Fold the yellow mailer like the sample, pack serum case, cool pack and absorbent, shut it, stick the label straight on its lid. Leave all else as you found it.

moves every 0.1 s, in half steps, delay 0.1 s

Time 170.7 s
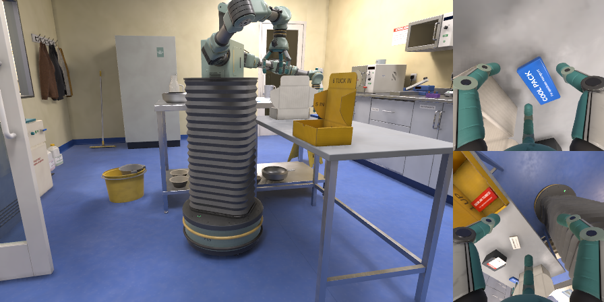C514 R560490598497600501442497581105t500440647i552530647m448530647e512435547 L662556768500600500597500524103t500559647i552470647m448470646e594479777

L501542467
L499530478
hold
hold
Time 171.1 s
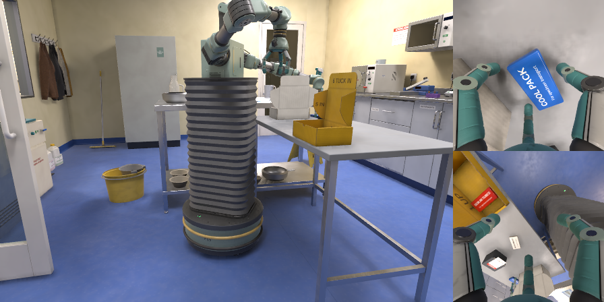C514 R559490598497600501442497581105t500440647i552530647m448530647e512435547 L663564763500600500597500524103t500559647i552470647m448470646e596483773

hold
hold
Lt500494500i497502500m504502500
Lt500487500i490506500m511506500
L498496500
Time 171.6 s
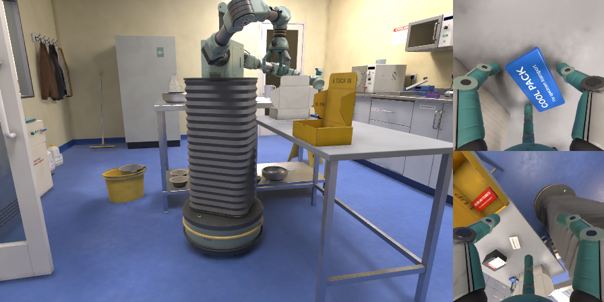C514 R559490598497600501442497581105t500440647i552530647m448530647e512435547 L663565762500600500597500524102t500558647i552470647m449470646e596484773

Li490506500m511506501
Lt500509499i490506499m510506500
Lt500510500i490506500m501501500
Lt500496499i498501499m502502499
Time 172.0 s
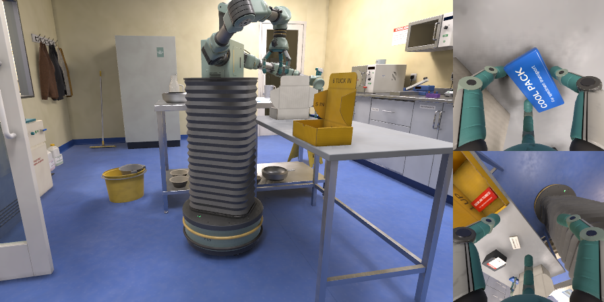C514 R559490598497600501442497581105t500440647i552530647m448530647e512435547 L663565762500600500597500524078t500550647i540477647m461477647e596484772

Lt500486499i496502499m505504499
Lt500483498i494504498m510506498
Lt500489499i493505498
Lt500488499i491508498m510508498
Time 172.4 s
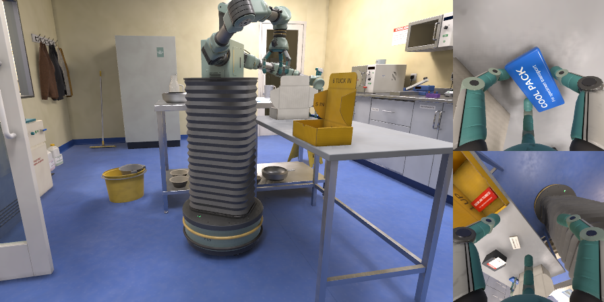C514 R559490598497600501442497581105t500440647i552530647m448530647e512435547 L663565762500600500597500524071t500548646i535478646m464478646e596484772

Lt500488499m507508498
Li493508499
Li495507499
hold
hold
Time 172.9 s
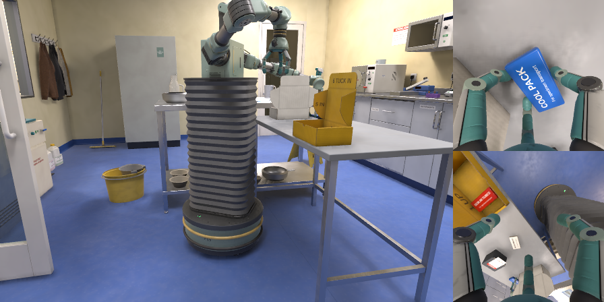C514 R559490598497600501442497581105t500440647i552530647m448530647e512435547 L663565762500600500597500524067t500548647i532479646m468479646e596484772

Lt500487498i496508498m505508498
hold
hold
Li496508499m504509499
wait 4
L495478509
L493460519
L491440536i497509498m503509498
L487426546
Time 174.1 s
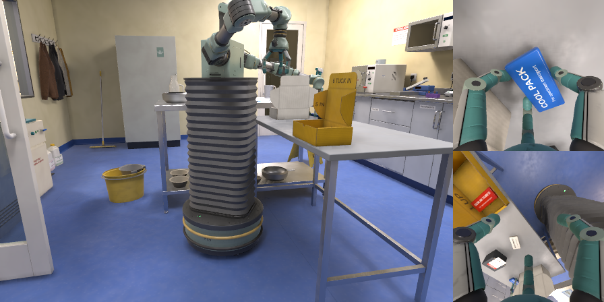C514 R560490598497600501442497581105t500440647i552530647m448530647e512435547 L663562764500600500597500524067t500548647i532479646m468479646e596483773

L489408546
L490392540
L496378527
L498368514i498509499m502508499
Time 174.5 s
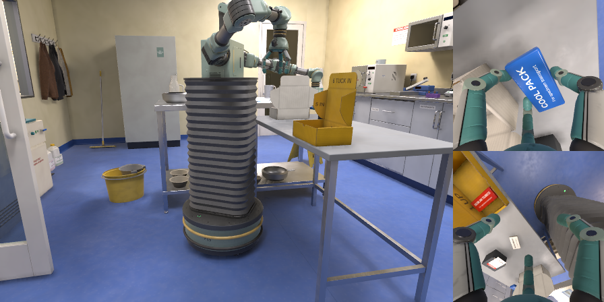C514 R559490598497600501442497581105t500440647i552530647m448530647e512435547 L662549771500600500597500524067t500548647i532479646m468479646e593476780

L499362508
L501358504
L499358504
L500356502
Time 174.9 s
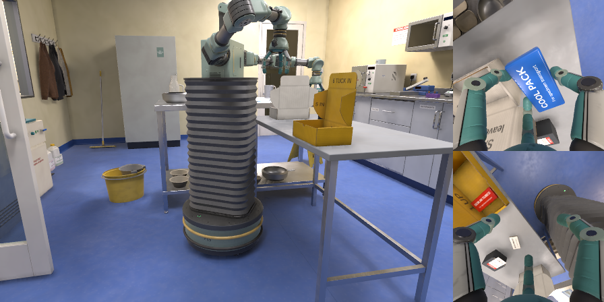C514 R560490598497600501442497581105t500440647i552530647m448530647e512435547 L662529772500600500597500524067t500548647i533479646m468479646e592466782

L500358500
L502358498
L502358498m501509499
L501356496
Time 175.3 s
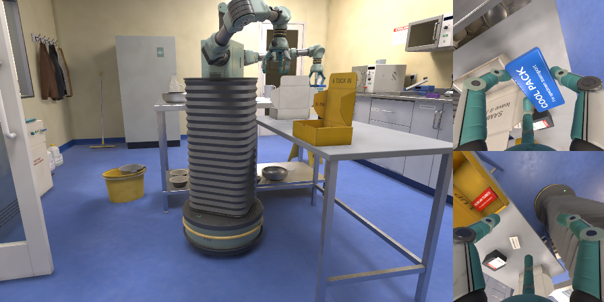C514 R559490598497600501442497581105t500440647i552530647m448530647e512435547 L663508773500600500597500524067t500548647i533479646m468479646e592456781

L501356496
L501364496
L499398496
L498438498
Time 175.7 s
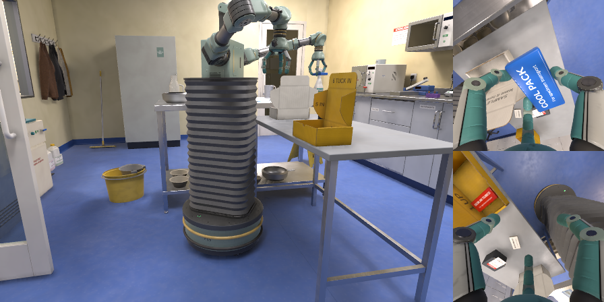C514 R559490598497600501442497581105t500440647i552530647m448530647e512435547 L664487772500600500597500524068t500548647i533479646m467479646e594444774

hold
hold
hold
L494496499
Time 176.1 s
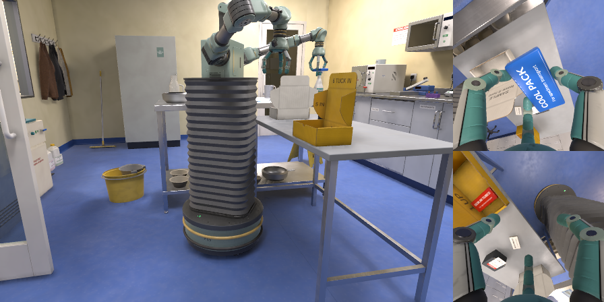C514 R559490598497600501442497581105t500440647i552530647m448530647e512435547 L664482772500600500597500524068t500548647i533479646m467479646e595440770

hold
hold
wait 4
L493498497
hold
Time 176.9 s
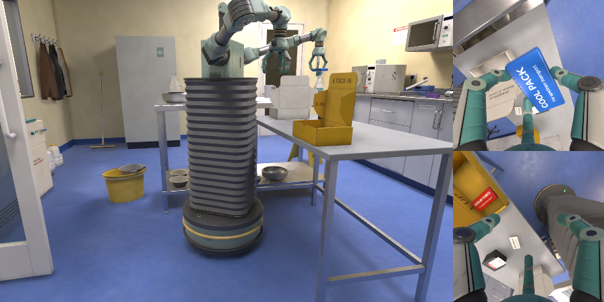C514 R560490598497600501442497581105t500440647i552530647m448530647e512435547 L664482772500600500597500525068t500548647i533479646m467479646e595439770

hold
hold
hold
B500498501
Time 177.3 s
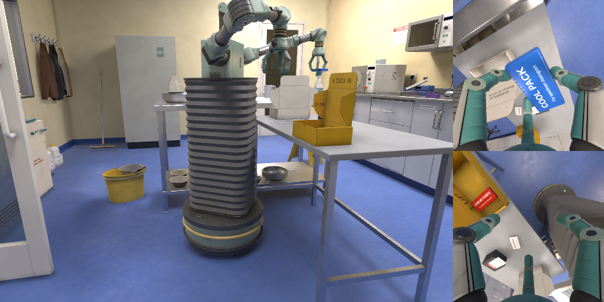C514 R559490598497600501442497581105t500440647i552530647m448530647e512435547 L664482772500600500597500524068t500548647i533479646m467479646e595440771

B500493504
B501485508
B502477512
B502468516
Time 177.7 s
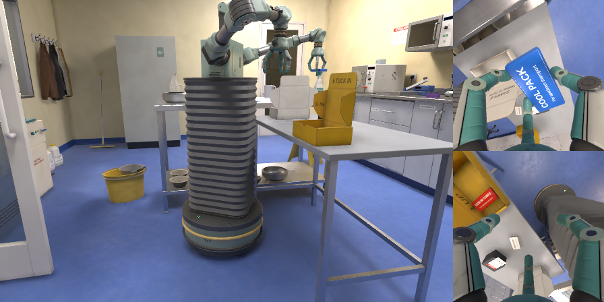C514 R560490596496600501441497580105t500440647i552530647m448530647e512435545 L662483772500600500597500526068t500548647i533479646m467479646e593440769

B502461520
B503453524
B504447527
B504441530
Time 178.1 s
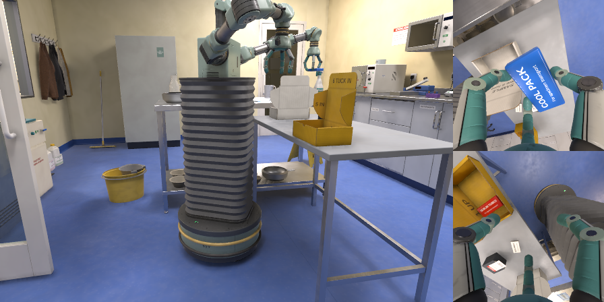C514 R560490584497600501436497577105t500440647i552530647m448530647e515435532 L652482765500600500595500531068t500548647i533479646m467479646e584439761

B505437532
B506432535
L495496497 B506429537
B506426538
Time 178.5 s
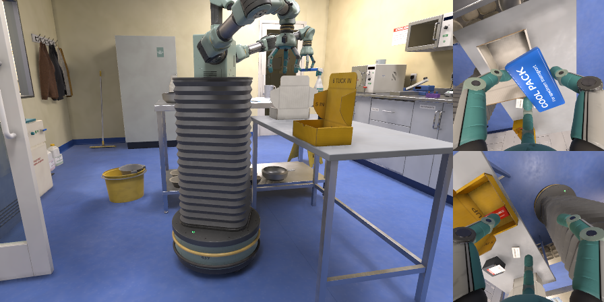C514 R562490566496600501429497571105t500440647i552530647m448530647e522435511 L637482755500600500592500540068t500548647i533479646m467479646e571440744

B506424539
B507423540
B507423540
B506424539
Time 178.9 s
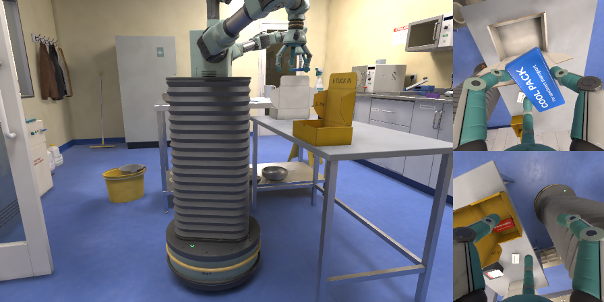C514 R567490545496600500422497562105t500440647i552530647m448530647e533435486 L620482741500600500587500550068t500548647i533479646m467479646e556440723

B506426538
B506429536
B505433534
B504438532
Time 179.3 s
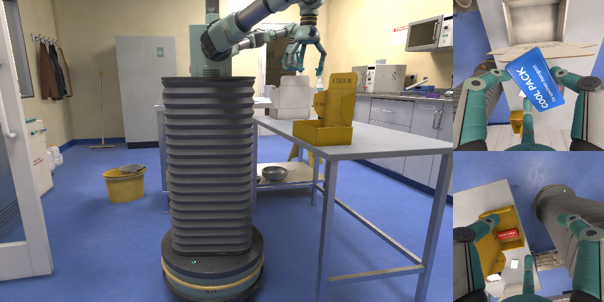C514 R573490525496600500416497554105t500440647i552530647m448530647e546435463 L606482725500600500581500559068t500548647i533479646m467479646e544440701

B504443530
B504449527
B503455523
B503462519
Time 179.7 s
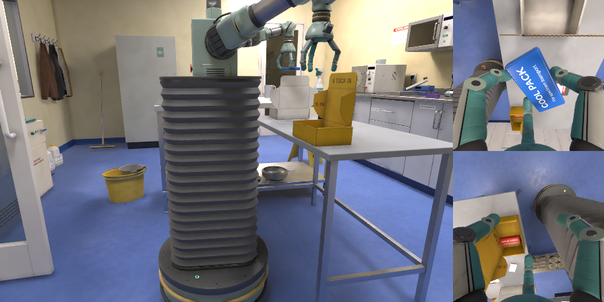C514 R580490510496600500412497547105t500440647i552530647m448530647e558435446 L596482713500600501576500565068t500548647i533479646m467479646e535440683

B502470515
B502478511
B501487507
hold
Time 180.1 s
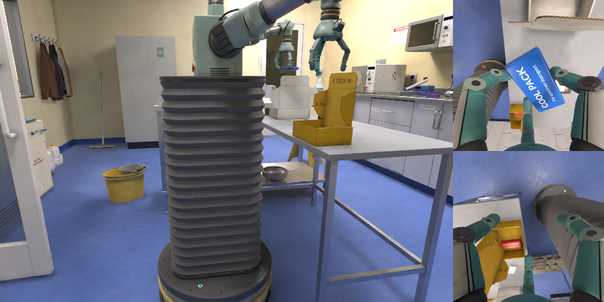C514 R584490503496600500410497544105t500440647i552530647m448530647e565435436 L592482706500600501573500568068t500548647i533479646m467479646e532440673

hold
hold
hold
hold
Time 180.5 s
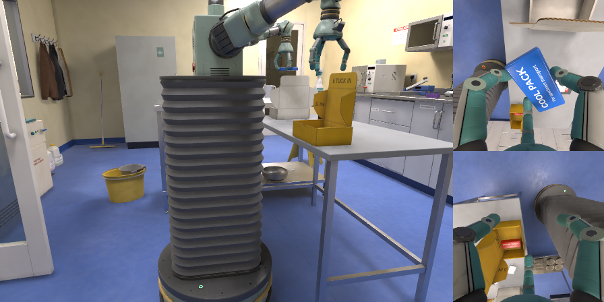C514 R584490504496600499410497543105t500440647i552530647m448530647e566435436 L591482707500600500573500568068t500548647i533479646m467479646e531440672

hold
L497468492
L495442497
L494422501500496500500
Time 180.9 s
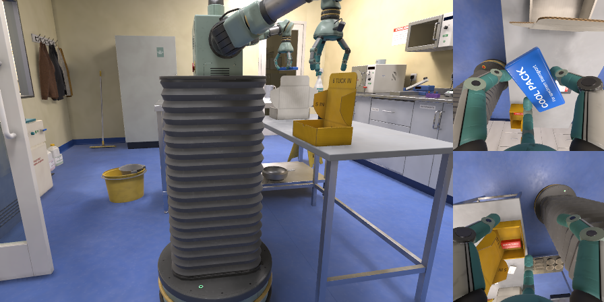C514 R584490503496600500410497543105t500440647i552530647m448530647e566435436 L591481706500600500573500568068t500548647i533479646m467479646e532439672

L490418499500494500500
L484430500502482498500
L472448504502468498500
L470470502502464500500e484478504
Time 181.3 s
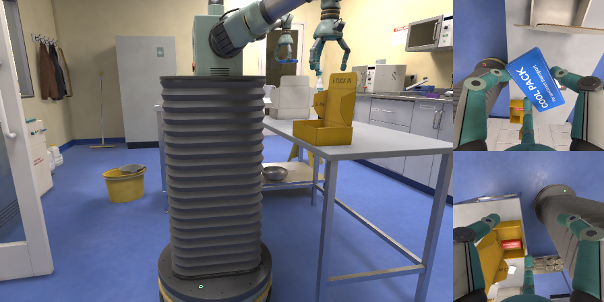C514 R584490503496600500410497543105t500440647i552530647m448530647e566435436 L590469707500600500570500572067t500548647i533479646m467479646e540434663

L472486488500468502500
L480494471500476502500
L483498456498482500500
L489498451500486498500
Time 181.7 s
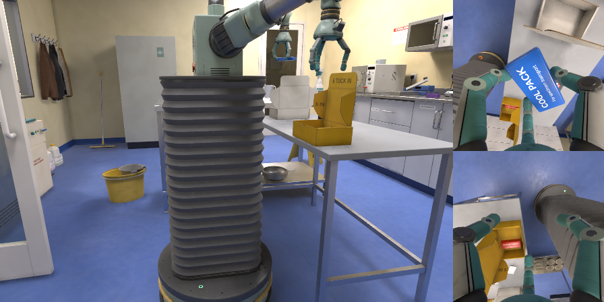C514 R584490503496600500410497543105t500440647i552530647m448530647e566435436 L587467706499600501557500582068t500548647i533479646m467479646e535430665

L491498451500486498500
L492496432500484500500
L492496402500482500500
L493496370500482500500
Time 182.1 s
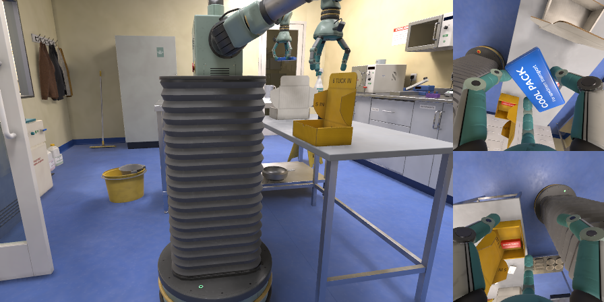C514 R584490503496600500410497543105t500440647i552530647m448530647e566435436 L586467698499600500550500586068t500548647i533479646m467479646e525428671

L492494350500480498500
L493494341500480498500
L495494339500480500500
L497496339498480500500
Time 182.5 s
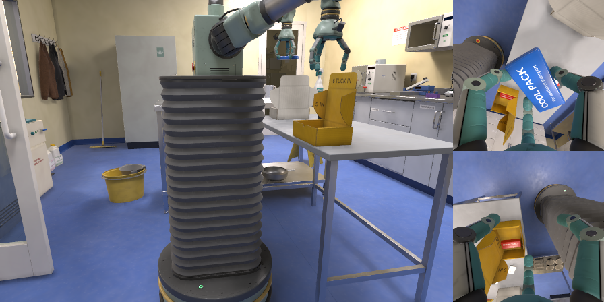C514 R584490503496600500410497543105t500440647i552530647m448530647e566435436 L586467677500600501541499591067t500548647i533479646m467479646e518428674

L497498339498480500500
L495498339498480500500
L495496339500480500500
L493496341498480500500
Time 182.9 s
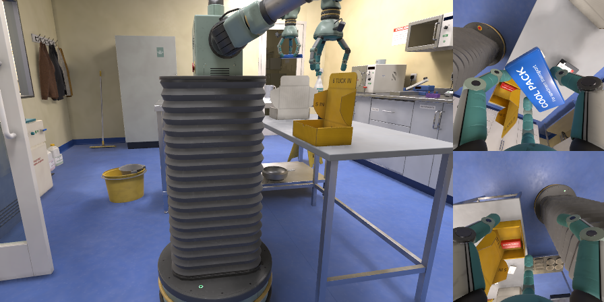C514 R584490503496600500410497543105t500440647i552530647m448530647e566435436 L586467653500600501532499595067t500548647i533479646m467479646e520428673

L495496341498480500500
L495498341498480500500
L497500341500480500500
L495504343500480500500
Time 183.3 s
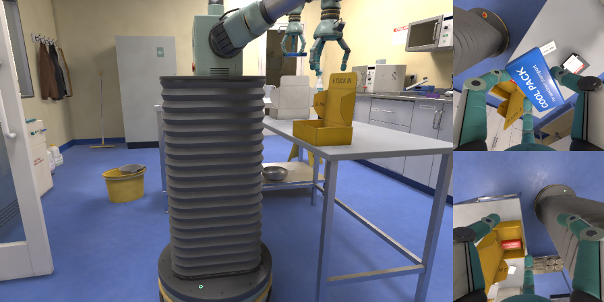C514 R584490503496600500410497543105t500440647i552530647m448530647e566435436 L585467629500600501522499598068t500548647i533479646m467479646e529428668

L495512343500480500500
L496526347498482500500
L499544353498482500500
L502562360498482498500
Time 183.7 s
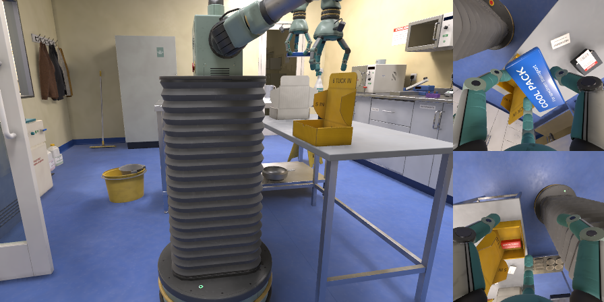C514 R584490503496600500410497543105t500440647i552530647m448530647e566435436 L585470605500600501512499599067t500548647i533479646m467479646e541428659

L503582370498484498500
L503596380498484498500
L504606388498486500500e580582428
L503610394498486500500e574588426
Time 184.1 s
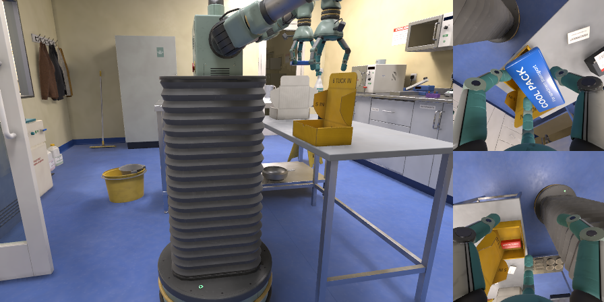C514 R584490503496600500410497543105t500440647i552530647m448530647e566435436 L586482585500600501503499600067t500548647i533479646m467479646e554435648

L505614396500486500500
L505614396500486500500
L505614396500486498500
L505614396498486498500
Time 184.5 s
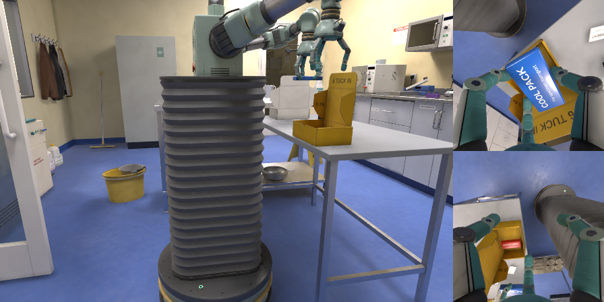C514 R584490503496600500410497543105t500440647i552530647m448530647e566435436 L587500569499600501496499600067t500548647i533479646m467479646e565448636

L505614398498486498500
L505614398498486500500
L503614398500486500500
L502596415
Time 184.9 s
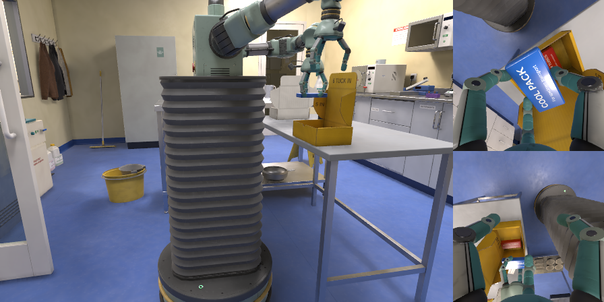C514 R584490503496600500410497543105t500440647i552530647m448530647e566435436 L588518553499600500488500599067t500548647i533479646m467479646e572461622

L500562443500494498500
hold
hold
hold
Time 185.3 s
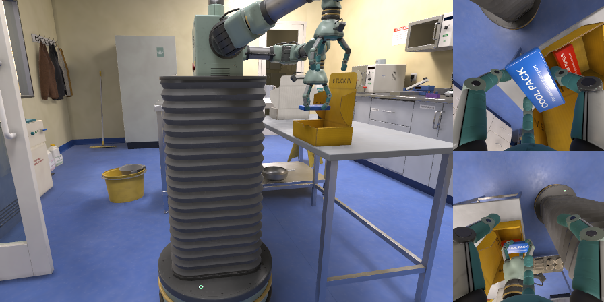C514 R584490503496600500410497543105t500440647i552530647m448530647e566435436 L589528543500600501485499599067t500548647i533479646m467479646e574470612

L496498503
hold
hold
hold
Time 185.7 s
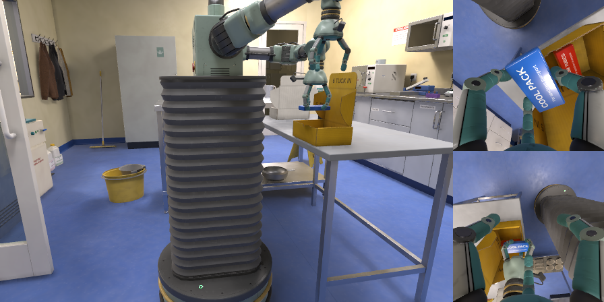C514 R584490503496600500410497543105t500440647i552530647m448530647e566435436 L589528543500600500485500599067t500548647i533479646m467479646e574470612

L499496506
hold
hold
hold
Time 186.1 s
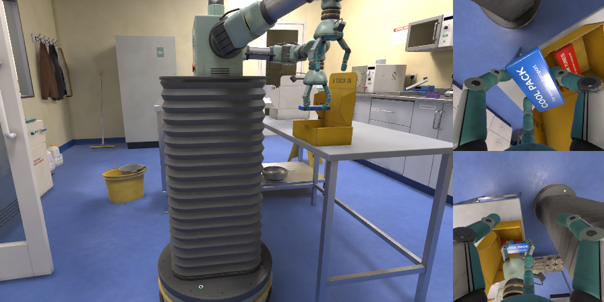C514 R584490503496600500410497543105t500440647i552530647m448530647e566435436 L589528544500600500485500599067t500548647i533479646m467479646e574470612

hold
L503500504
L526512510500498500500
L555528518
L578542525
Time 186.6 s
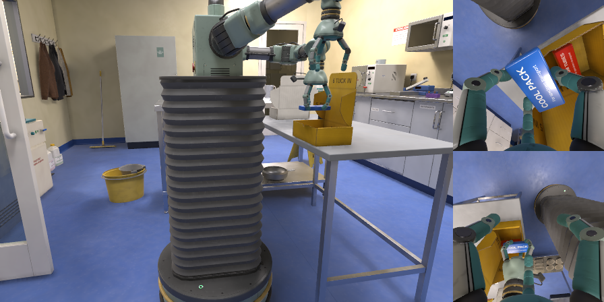C514 R584490503496600500410497543105t500440647i552530647m448530647e566435436 L590529544500600500485500599067t500548647i533479646m467479646e574470613

L585554528500498500500
L572568524
L553584518
L532596511
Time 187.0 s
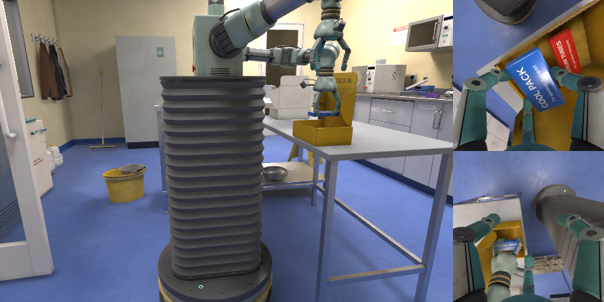C514 R584490503496600500410497543105t500440647i552530647m448530647e566435436 L602536548499600500484500599067t500548647i533479646m467479646e574474612

L517602506
L507598503
L500588502
L498572502
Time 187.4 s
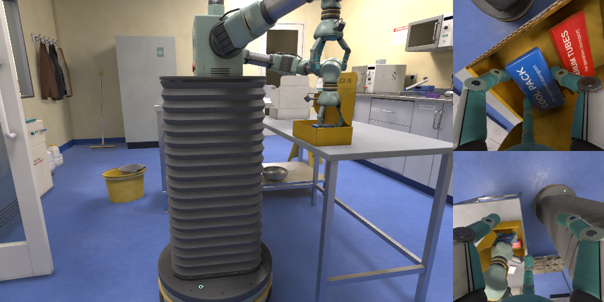C514 R584490503496600500410497543105t500440647i552530647m448530647e566435436 L607552549499600500483499599067t500548647i533479646m467479646e573484610

L498558502
L498536502
hold
hold
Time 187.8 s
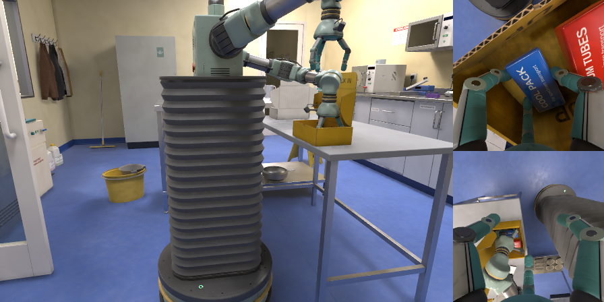C514 R584490503496600500410497543105t500440647i552530647m448530647e566435436 L607562549499600500483499599068t500548647i533479646m467479646e572490608

hold
hold
L496498501t500490499i497505500m501505500
Lt500497500i499502500m500502500
Lt500501500i501500500m499500500
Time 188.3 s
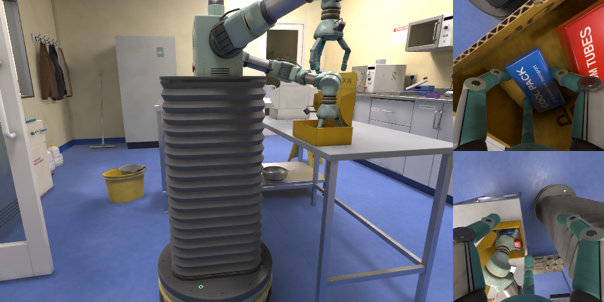C514 R584490503496600500410497543105t500440647i552530647m448530647e566435436 L607563549500600500483500599068t500548647i533479646m467479646e571491608

Lt500502500i503500500m498499500
Lt500503500i504499500m497498500
L498496502t500504500i505498500m496498500
Lt500508500i513494500m488494500
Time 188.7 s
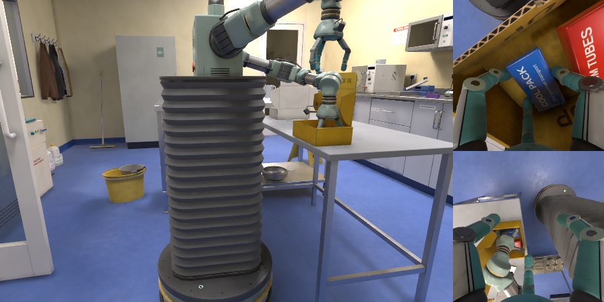C514 R584490503496600500410497543105t500440647i552530647m448530647e566435436 L607563549500600500483500599072t500551647i534478646m465478646e571491608

Lt500505500m489495500
Lt500501500
Lt500497500i504499500m496499500
hold
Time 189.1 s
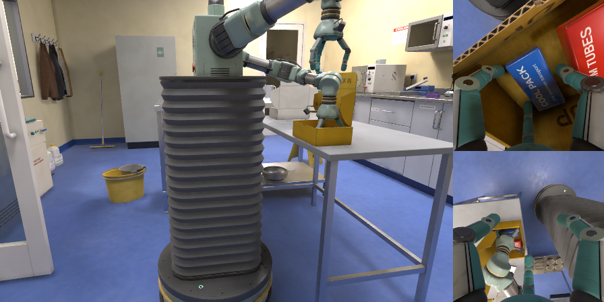C514 R584490503496600500410497543105t500440647i552530647m448530647e566435436 L607563549500600500483500599093t500557647i546473646m455473646e571491608

hold
L496494501
L496474501
L496448503
L498420502
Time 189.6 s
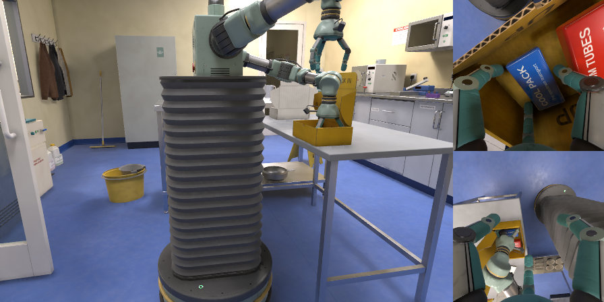C514 R584490503496600500410497543105t500440647i552530647m448530647e566435436 L607562549500600500483500599093t500555647i547473646m453473647e571491608

L496400503
L488388500
L477384497
L454392493
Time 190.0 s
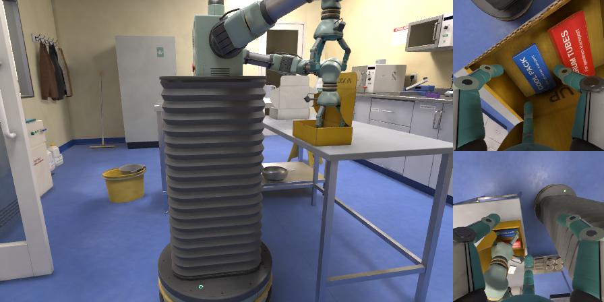C514 R584490503496600500410497543105t500440647i552530647m448530647e566435436 L606548549500600500483500599093t500555647i547473646m453473647e573482610

L432402490
L411416487
L405426488
L426448491
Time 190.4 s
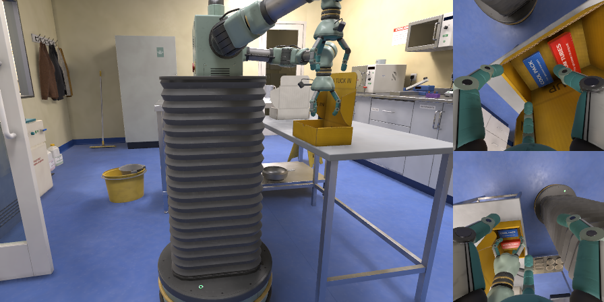C514 R584490503496600500410497543105t500440647i552530647m448530647e566435436 L597533547500600500483500599093t500555647i547473646m453473647e574473613

hold
hold
hold
hold
